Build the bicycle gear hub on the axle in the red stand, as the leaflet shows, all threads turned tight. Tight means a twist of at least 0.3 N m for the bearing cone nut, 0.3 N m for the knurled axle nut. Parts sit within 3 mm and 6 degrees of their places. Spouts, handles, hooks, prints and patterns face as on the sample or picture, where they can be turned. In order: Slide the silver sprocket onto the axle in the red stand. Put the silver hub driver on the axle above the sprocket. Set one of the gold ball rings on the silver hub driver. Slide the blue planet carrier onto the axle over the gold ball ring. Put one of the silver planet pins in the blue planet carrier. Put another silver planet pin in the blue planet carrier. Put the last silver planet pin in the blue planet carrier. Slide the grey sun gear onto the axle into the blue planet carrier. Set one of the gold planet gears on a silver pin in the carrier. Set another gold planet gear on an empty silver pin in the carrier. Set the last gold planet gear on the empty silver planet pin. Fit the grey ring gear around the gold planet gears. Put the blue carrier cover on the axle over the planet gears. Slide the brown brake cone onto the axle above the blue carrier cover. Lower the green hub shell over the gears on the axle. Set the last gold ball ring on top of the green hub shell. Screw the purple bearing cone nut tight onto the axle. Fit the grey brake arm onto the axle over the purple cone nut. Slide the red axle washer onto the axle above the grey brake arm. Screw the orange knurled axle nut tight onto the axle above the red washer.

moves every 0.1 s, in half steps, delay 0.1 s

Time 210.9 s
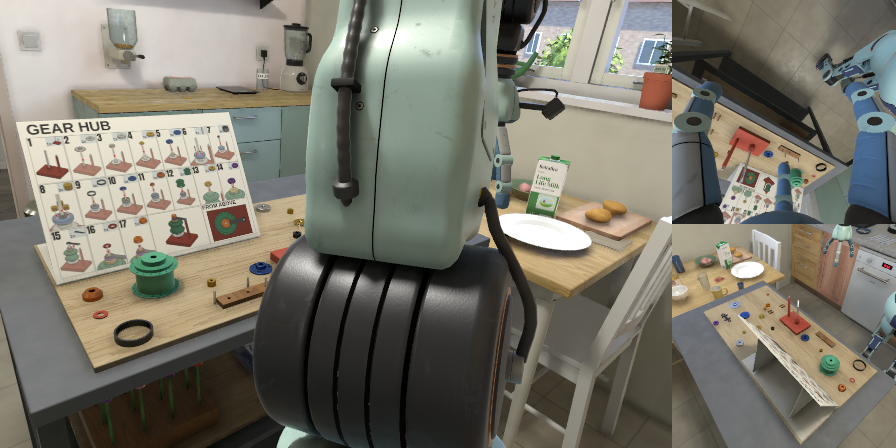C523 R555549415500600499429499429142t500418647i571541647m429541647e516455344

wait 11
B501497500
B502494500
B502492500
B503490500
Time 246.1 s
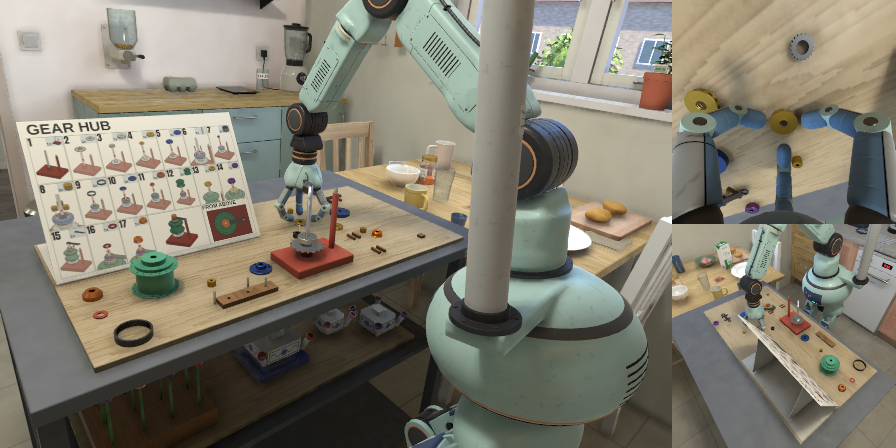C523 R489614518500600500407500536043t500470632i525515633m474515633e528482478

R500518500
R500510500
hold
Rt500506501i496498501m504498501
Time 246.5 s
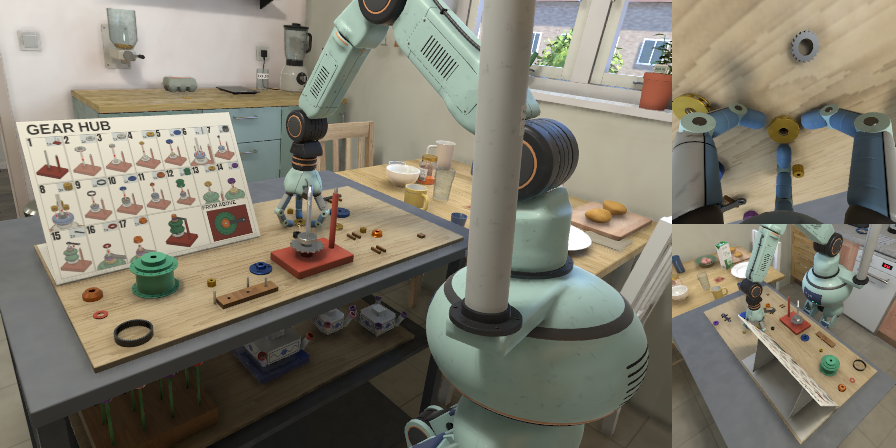C523 R489616518500600500407500536043t500470632i525515632m474515632e527484480

hold
Rm504498500
Rt500504500i495497500m505497500
Rm505497500
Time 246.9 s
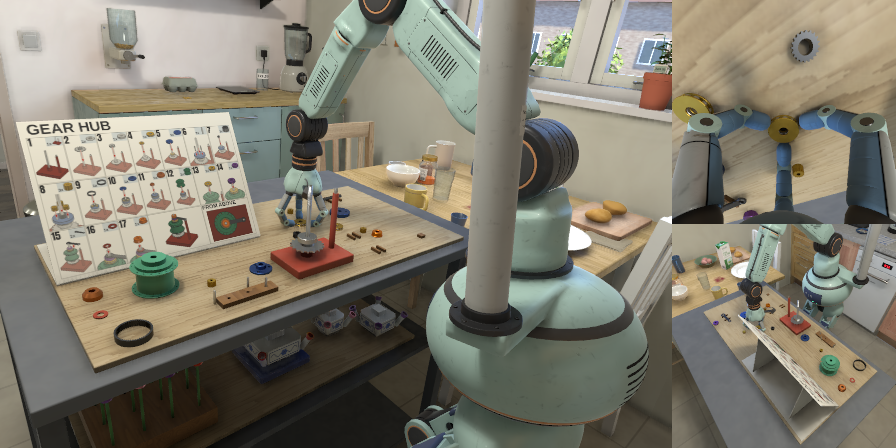C523 R489616518500600500407500536036t500475633i523514633m477513633e527484480

Ri496497500
R500506500t500503500i496497500m501500500
Rt500501499i496498498m504498498
Rt500506496i489494493m511494493
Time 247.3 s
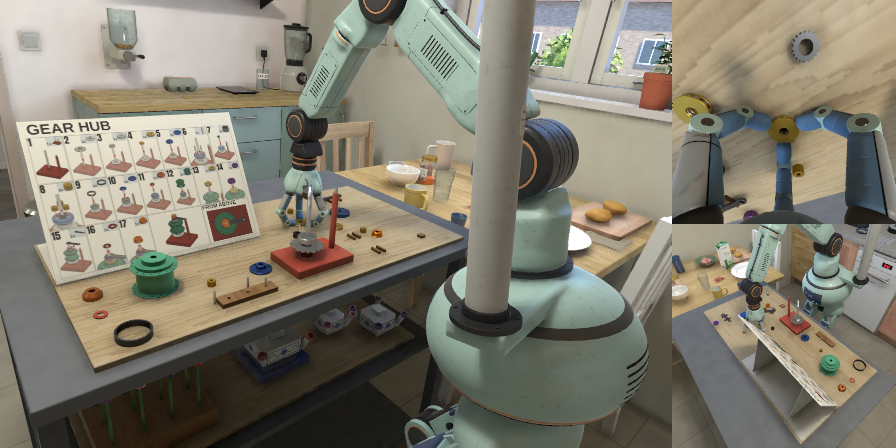C523 R489616518500600500407500536031t500476633i520512633m480512633e527484480

Rt500511493i483490488m518490488
Rt500512493i483490488m518490488
hold
Rm517491489
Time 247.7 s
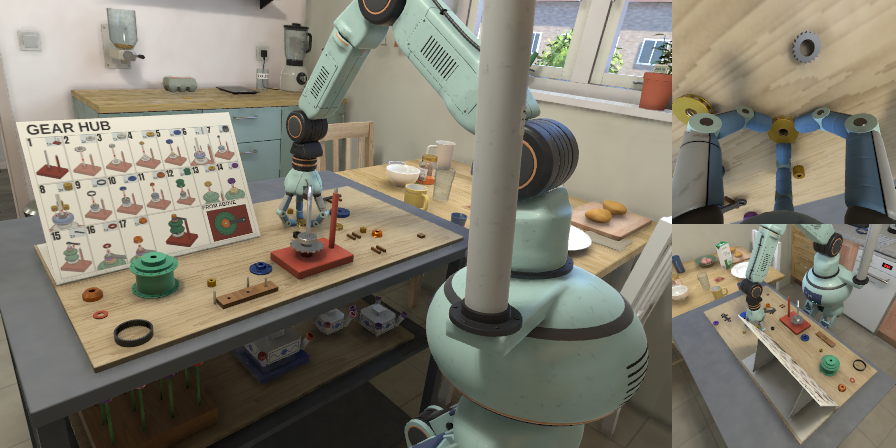C523 R489617518500600500407500536028t500477631i518511631m481510631e527485480

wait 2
R500490500
R500474497
R499450479
R500430459
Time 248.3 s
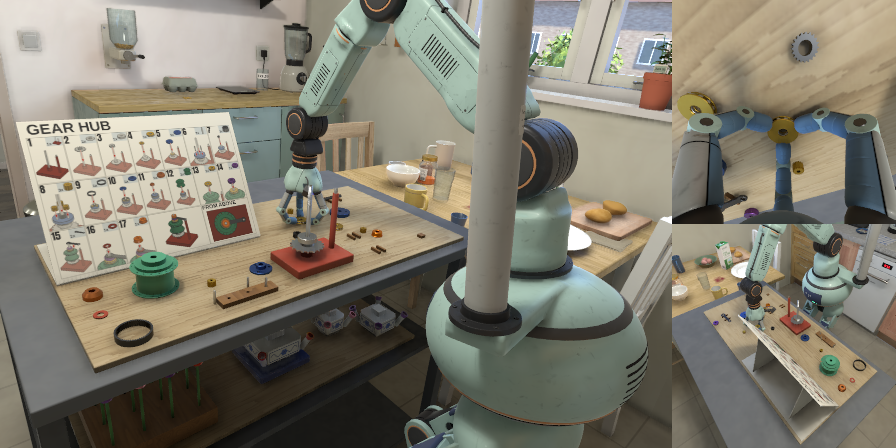C523 R489614518500600500407500536027t500477631i518511631m481510632e528483479

R501420444
R502416434
R504418429
R504420426i485489489
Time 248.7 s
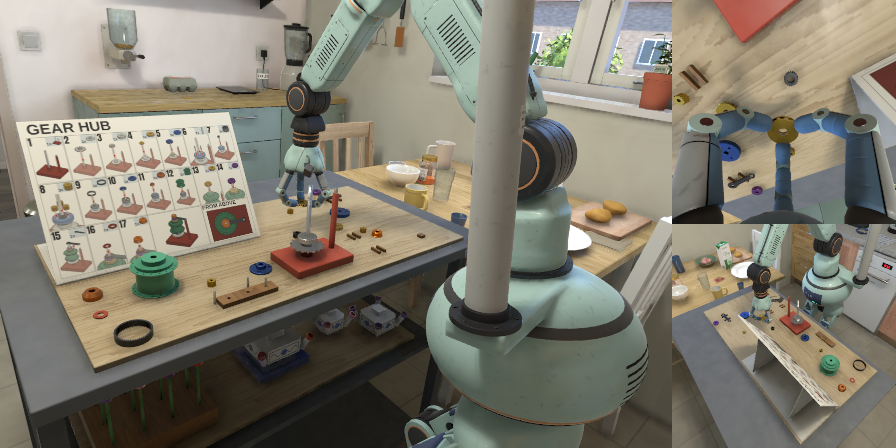C523 R490597507499600501407499536027t500477631i518511631m481510632e534470467

R505422421
R507424418
R511430414
R513440410
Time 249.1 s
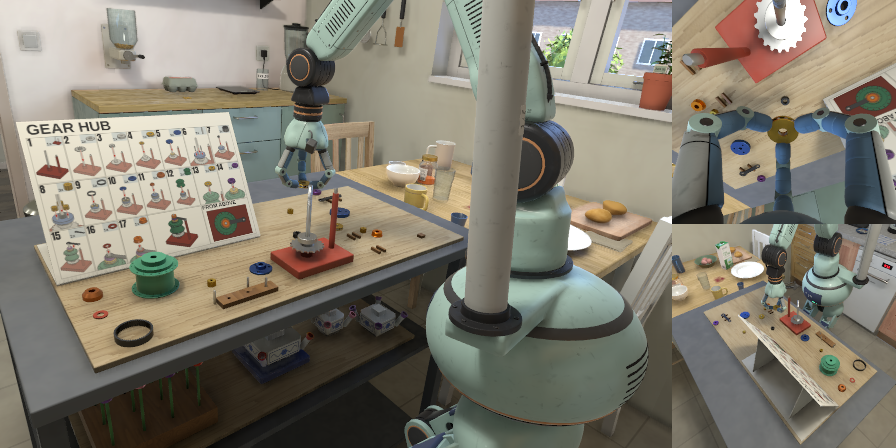C523 R491580490499600501407499536027t500477631i518511631m481510631e544458453

R515460412
R516478417
R511494439
R506504461
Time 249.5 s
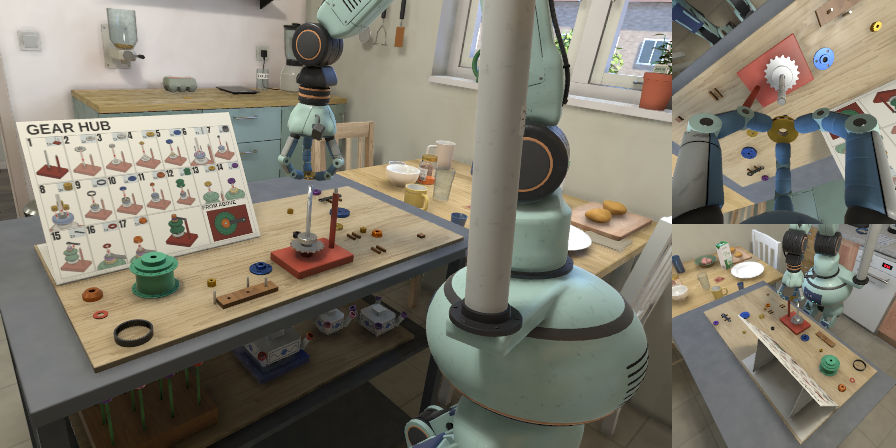C523 R494571471499600501407499536027t500477631i518511631m481510631e555452443

R502506481
hold
R500500500i486489489m518492488
hold
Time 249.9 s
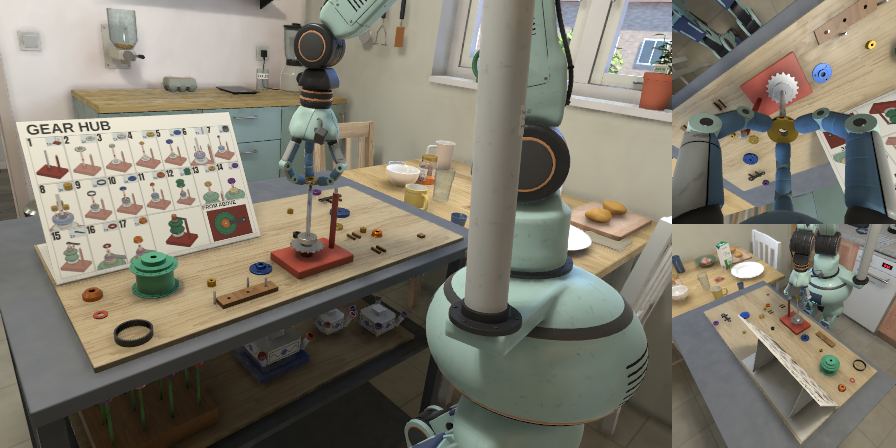C523 R495571466500600501407500536027t500477631i518511631m481510631e556451441

hold
hold
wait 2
R500502500
R502504501
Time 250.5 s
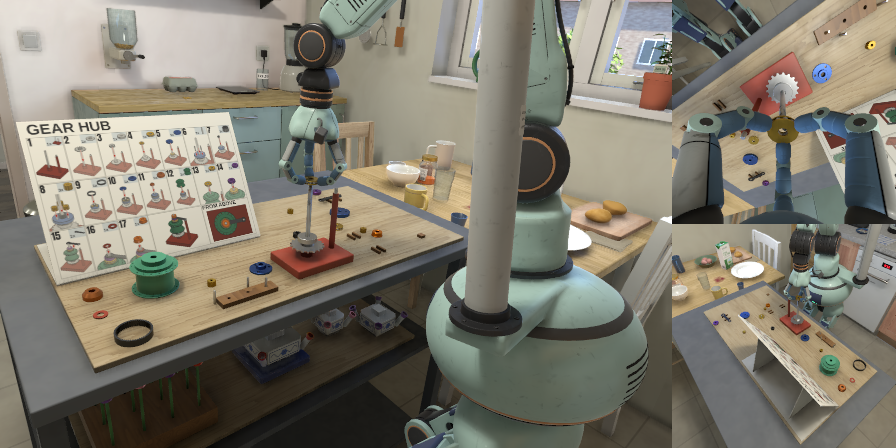C523 R495571466500600500407500536027t500477632i518511631m481510631e556451441

R502506501
R500508500
R500510500
R500512500
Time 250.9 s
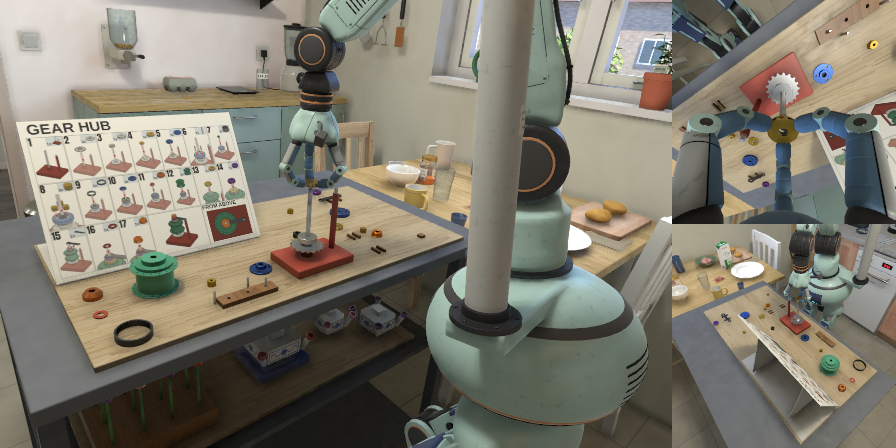C523 R495573466500600500407500536027t500477632i518511631m481510631e556451442

R500508500
Ri486488490
hold
hold
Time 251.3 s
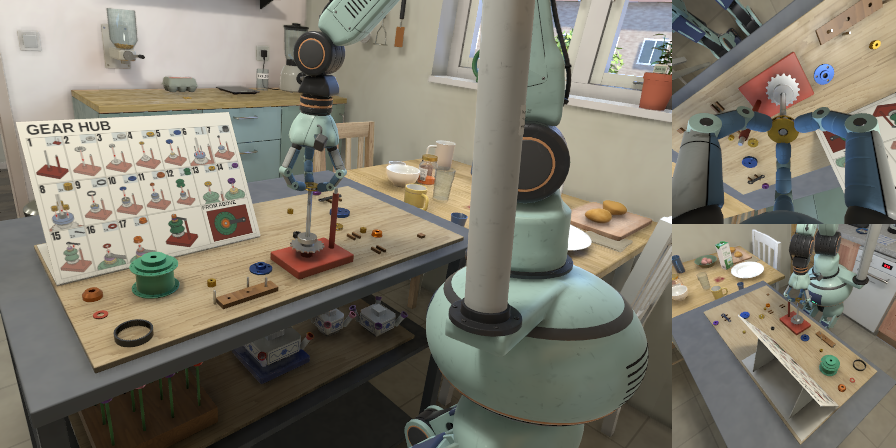C523 R495574466500600500407500536027t500477632i519510631m481510631e554452442

R500510500
R500524500
R500544500
R500560500
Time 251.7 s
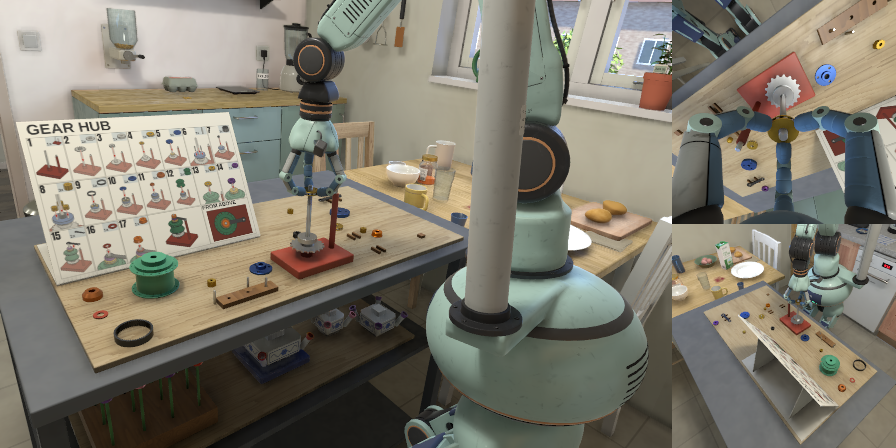C523 R495578466500600500407500536027t500477632i519510632m482510631e553452443

R501568498
R501566498
R501550498
R501532498500500500500
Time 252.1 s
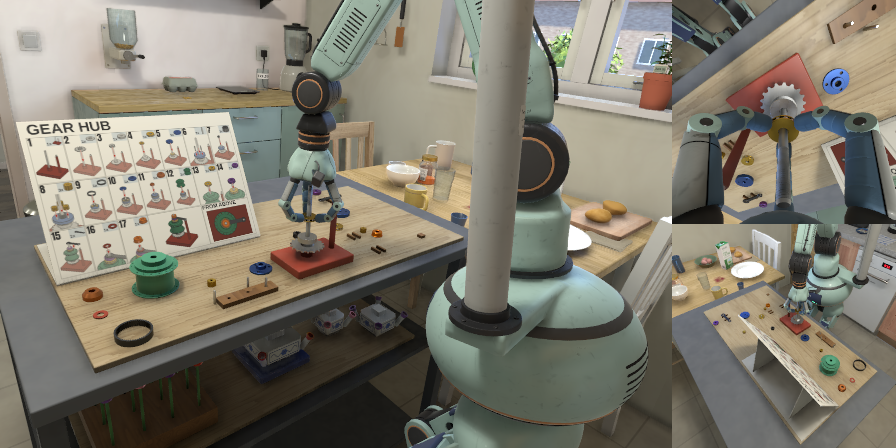C523 R495592466500600500407500536028t500477632i519510632m482511631e543457447

R501514498i484490489m516491489
hold
hold
Rt500509496i486491492m514492492
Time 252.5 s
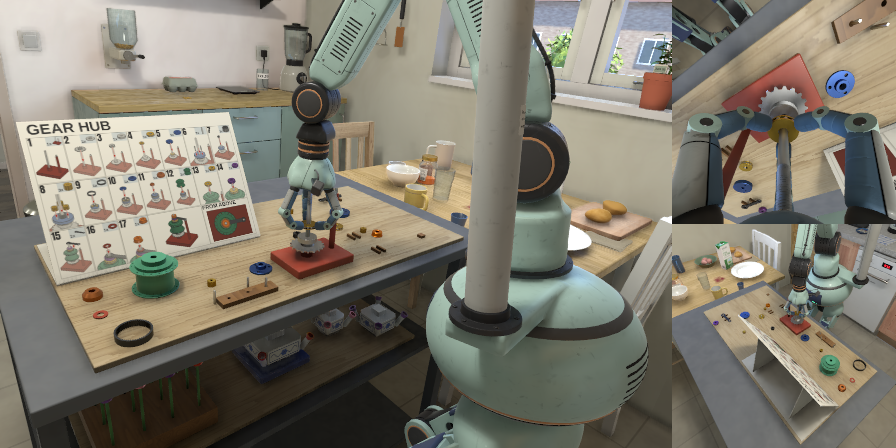C523 R495595466500600500407500536027t500477632i519510632m481510632e540459449

Rt500500505i499498507m502499507
Rt500470518i524514518m476514518
Rt500452516i546527515m454527515
Rt500447508i549530507m451529507
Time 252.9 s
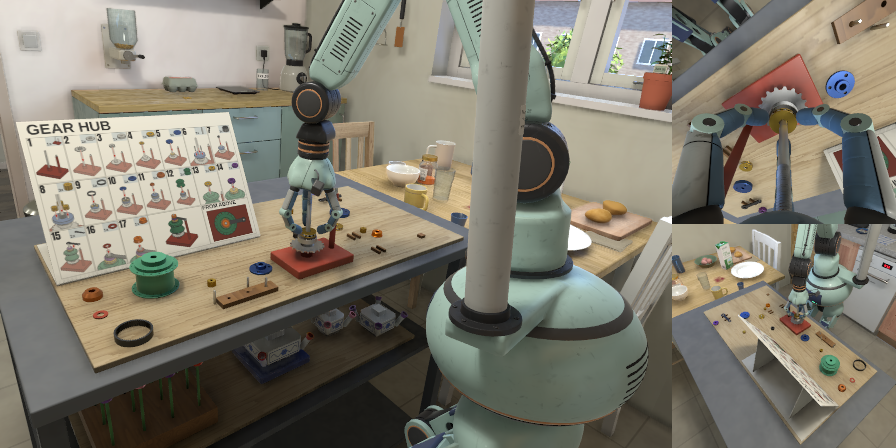C523 R496595466500600500407500536052t500464645i529515645m471516645e540459449

Ri533520498
Rt500484497
hold
Rt500497499
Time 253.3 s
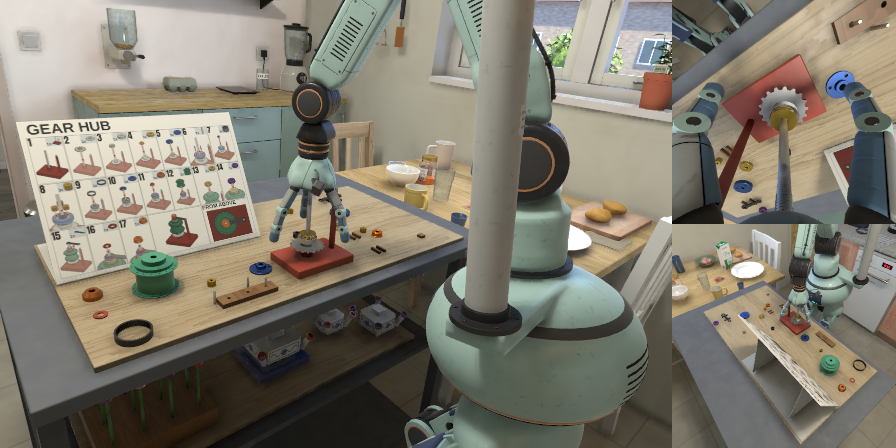C523 R496595466500600500407500536142t500419647i570540647m430541647e540459449

R500494500t500512500i490495499m510494499
R500482500t500513500
R500460500i491495499
R500434500t500507499i491495499m508495499
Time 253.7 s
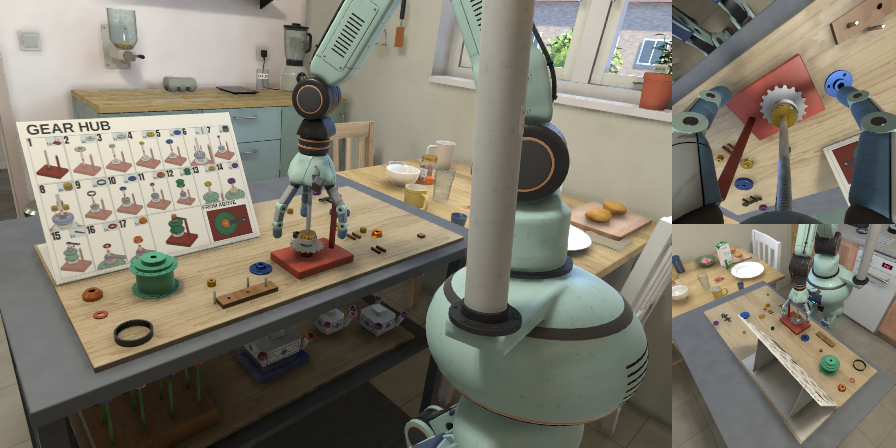C523 R496592466500600500407500536125t500430647i561536647m439535647e541458448

R500416500t500505500i490494500m510494500
R500404500t500505500i489494500m510494500
R502416504t500506500i489494500m511494500
R503436513t500507500i489494500m510494500
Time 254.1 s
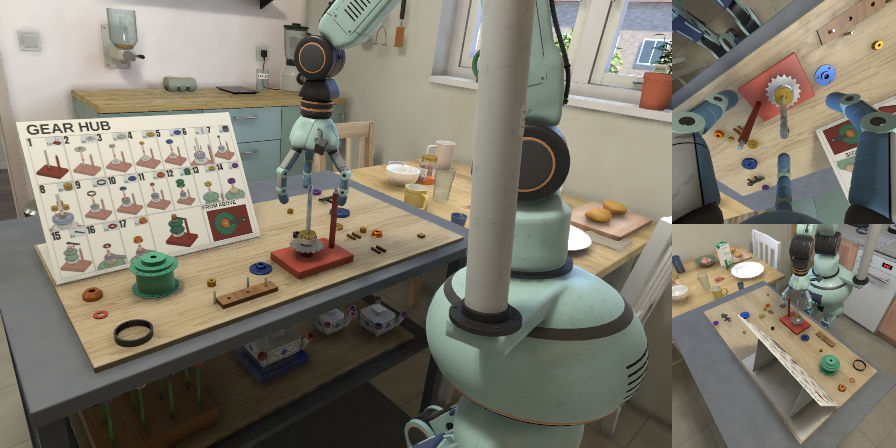C523 R496573466500600500407500536105t500436647i550529646m449529647e554452442

R506470533t500508500i489494500m510494500
R513500560t500508500i490494500m510494500
R521522582t500508500i496497500m509495500
R524534591t500509500i496497500m504498500
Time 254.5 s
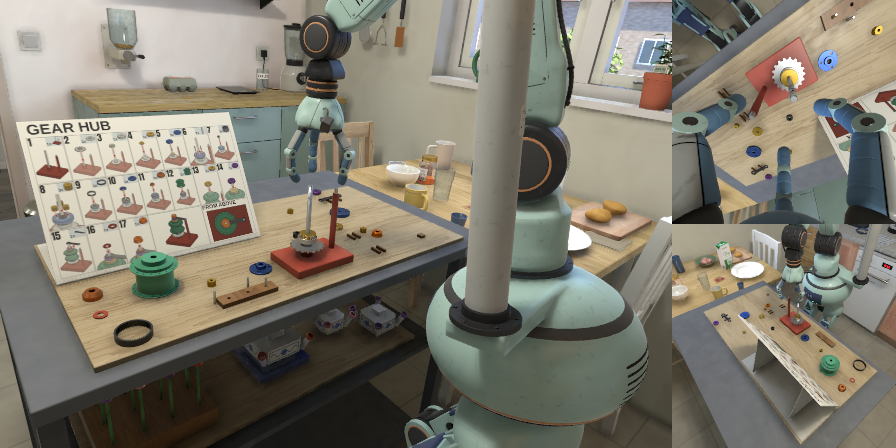C523 R498569475500600500407500536080t500446647i538523646m461523647e558451442

R524540597t500509500i497498500m503498500
R526544598t500507500i499500500m501500500
R524544597t500505499i491495498m510494498
R524546597t500505500i499499500m501499500
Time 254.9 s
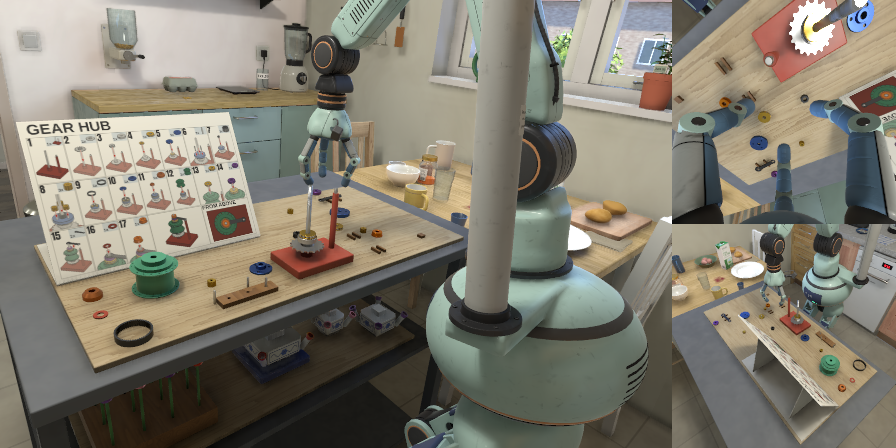C523 R503577496500600499407500536069t500455647i536521647m464521647e552455451

R526546595t500508498i491495498m509495498
R524546594t500503500i503501501m496502501
R524548594
R524548594m495503501
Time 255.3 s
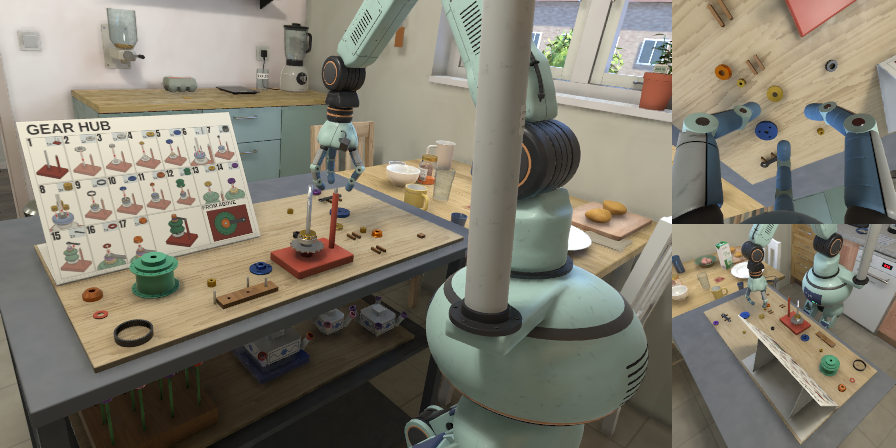C523 R508587517500600499407500536057t500461646i531518646m469518646e546462465

R523546589
R520542580i501501500
R517536565
R512524543
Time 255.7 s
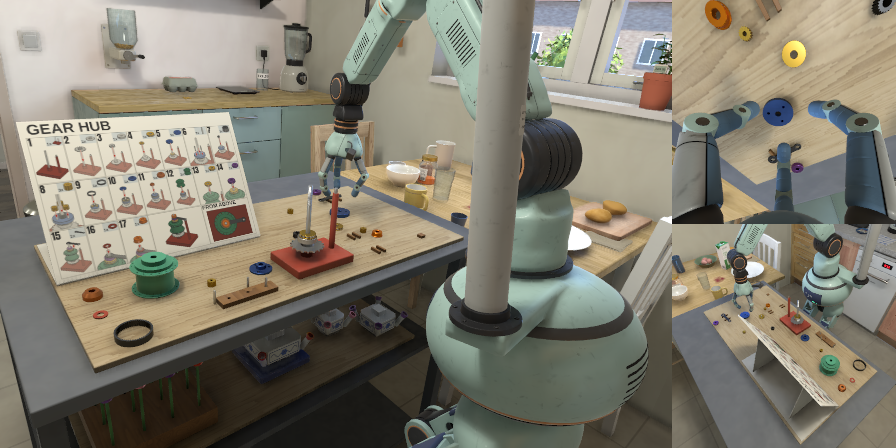C523 R513597536500600499407500536063t500460646i535520647m465520647e544472480

R507512523
hold
hold
hold
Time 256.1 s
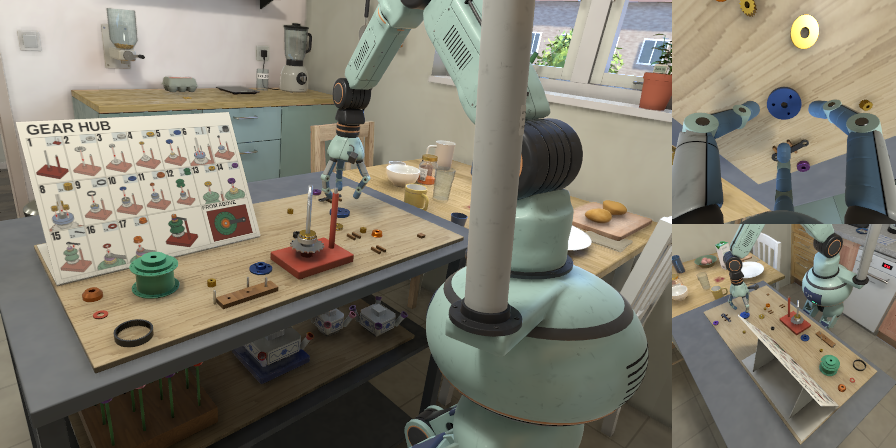C523 R514599540500600499407500536064t500460646i535520647m465520647e543476484

hold
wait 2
R499506502501490498500
R499514502501480498500
R500518500500474500500
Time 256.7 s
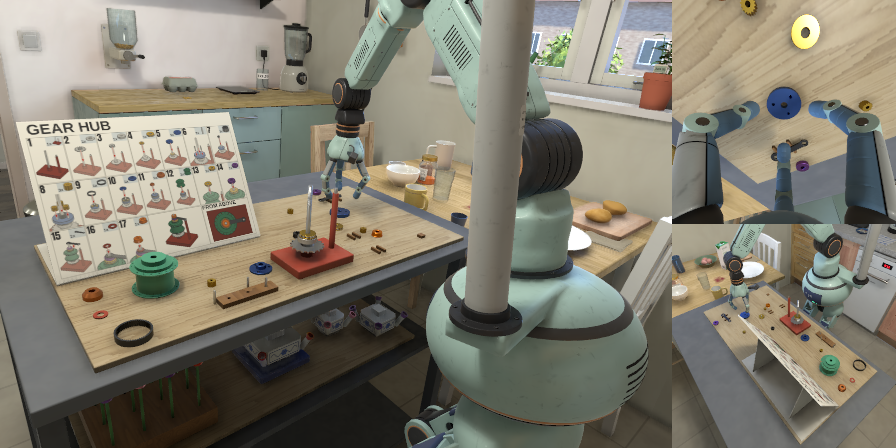C523 R514600540500600500406500533064t500460646i535520647m465520647e543476484

R501520498500468500500
R500522500500466500500
R498522499500466500500
R500520500501468498500
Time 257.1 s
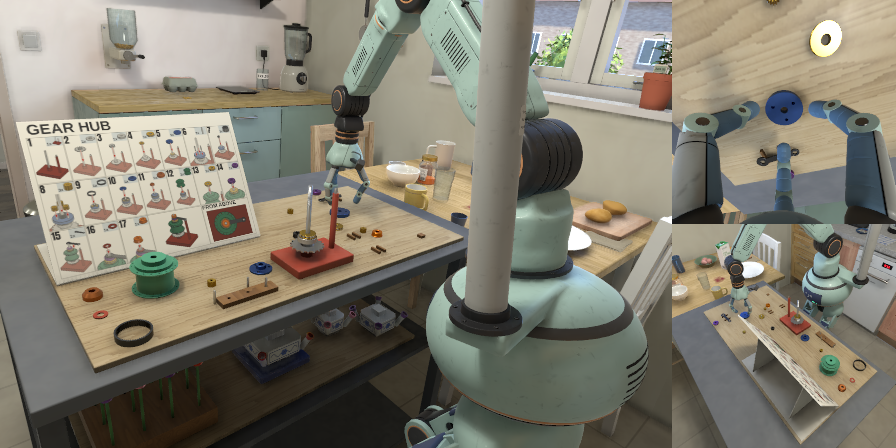C523 R514604540500600500401500510064t500460646i535520647m465520647e542479486

R500520500501468498500
R500522500500472500500
R500522500500478500500
R500522500500486500500
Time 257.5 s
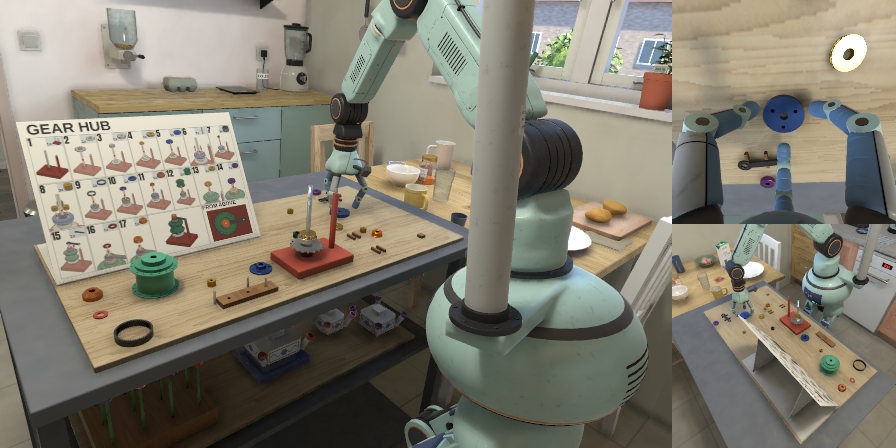C523 R514609540500600500401500487064t500460646i535520647m465520647e541481487

R500520500
R500512500
hold
hold
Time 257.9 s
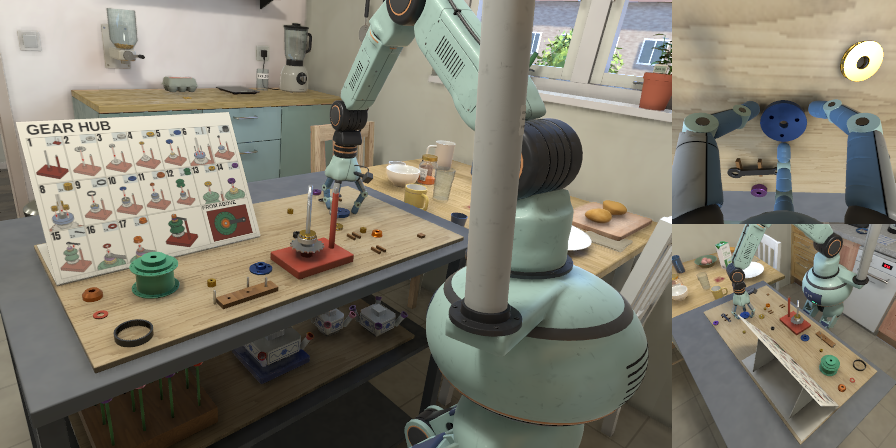C523 R514612540500600500402500481064t500460646i535520646m465520647e540483489

Rt500505500i496498500m504498500
hold
Rt500505500m504498500
Rt500505500m504498500
R500502503t500500501i496498500m504497500
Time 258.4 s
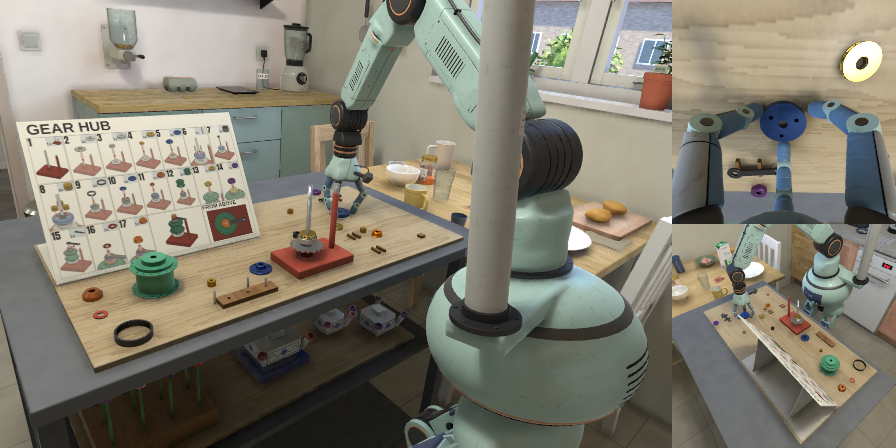C523 R514612540500600500402500481058t500465646i534520646m468518647e540483489

Rt500499500i500500501m504497500
Rt500503499i498499500m503498499
Rt500508498i491495498m509495497
Rt500514496i485492495m514492494
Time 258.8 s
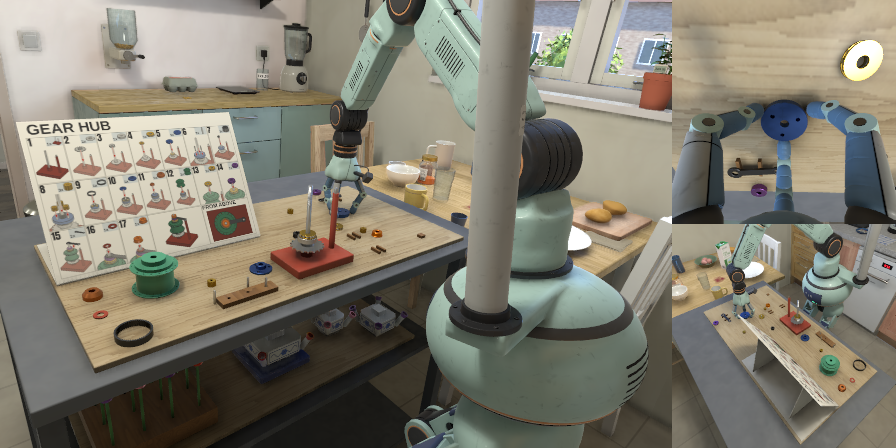C523 R514612540500600500402500481054t500465647i533519646m471517647e540483489

Rt500513496i483490495m515490494
hold
hold
R500488500
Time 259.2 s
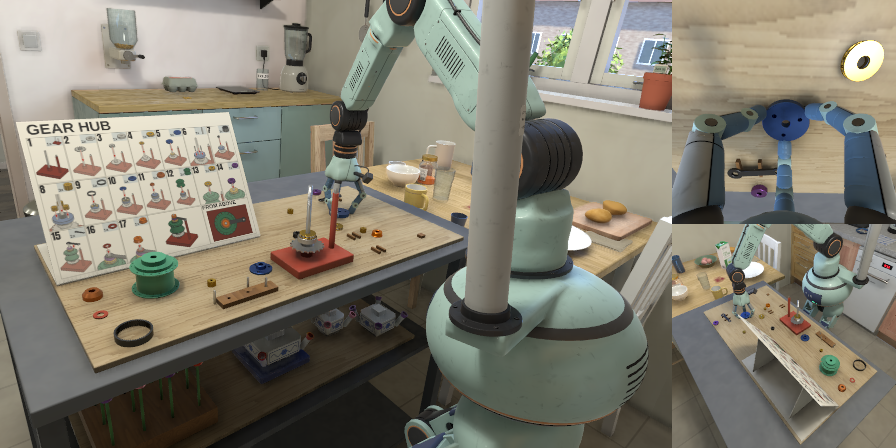C523 R514613540500600500402500481049t500469646i530518646m473516646e540483489

R500474497500504500500
R495454481500512500500
R492438460500522500500
R486432437500528500500
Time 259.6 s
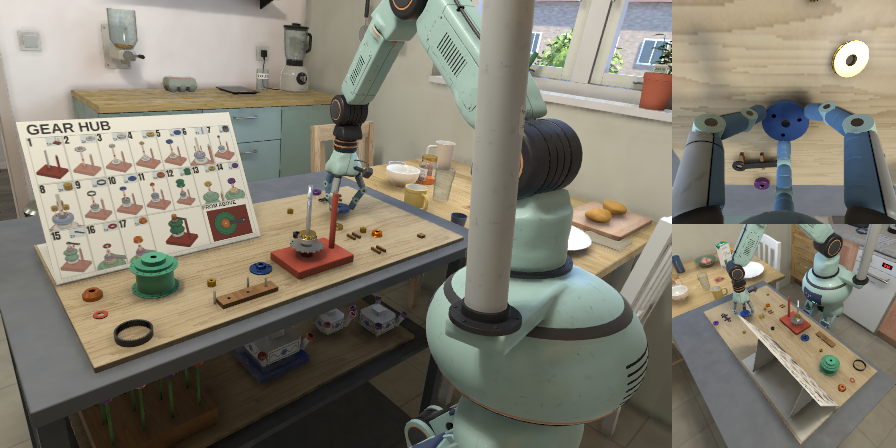C523 R514607538500600500401500485048t500469646i530517646m473516646e541480486

R483436422500530500500
R482436418500532500500
R482438418500532500500
R481438415497532500500
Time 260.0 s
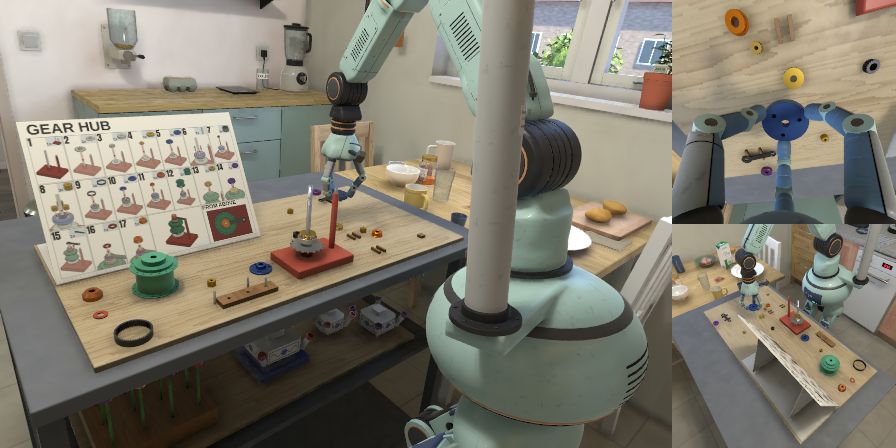C523 R511593523500600501400500507048t500469646i530517646m473516646e544467472

R481440415497532500500
R480442417499532502500
R480442414499532502500
R477444411497532500500
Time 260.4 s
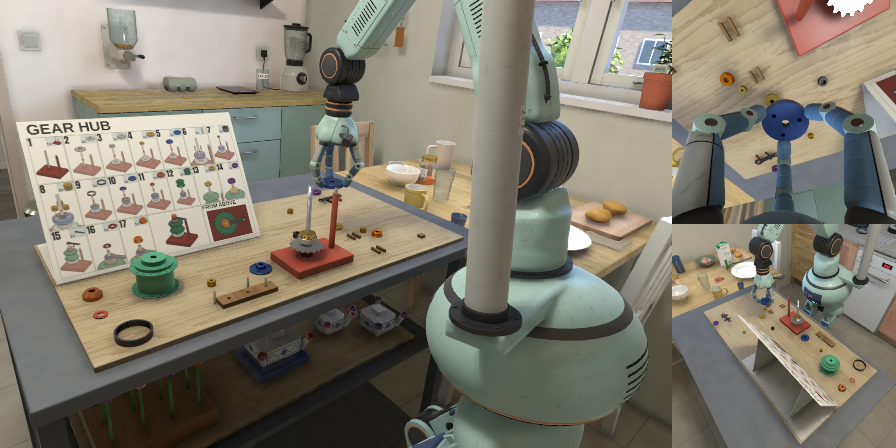C523 R506580505500600501405500531048t500469646i530517646m473516646e550457457

R476450409497532500500
R474460409497532500500
R473470406497532500500
R472482410497530500500
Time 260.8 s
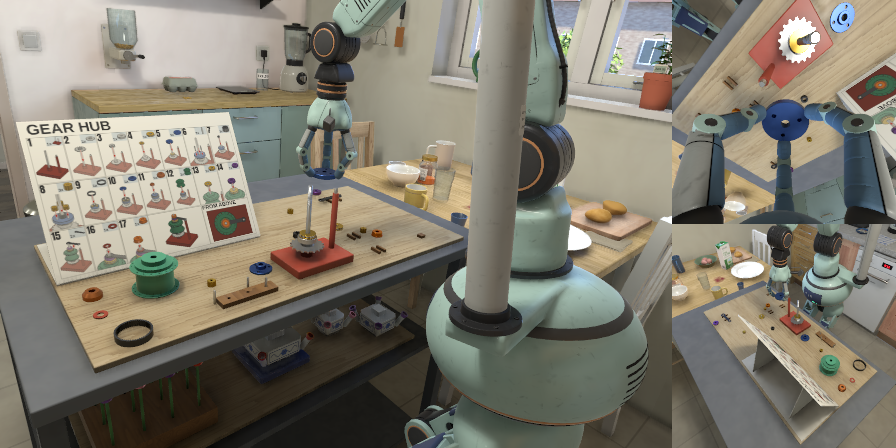C523 R501569485500600501416500554048t500469646i530517646m473516646e557452445

R474494417497526500500
R480500440499518502500
R488504464499512502500
R494502485
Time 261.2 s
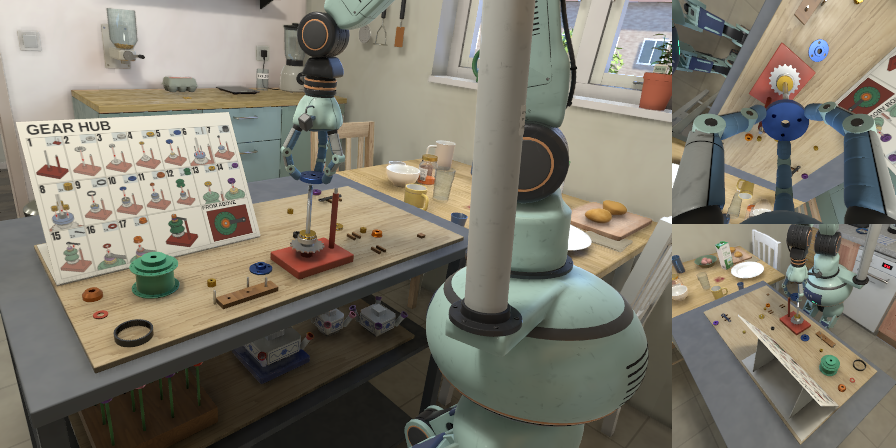C523 R496567468500600501427499569048t500469646i530517646m473516646e559450440

hold
hold
R500500500
hold
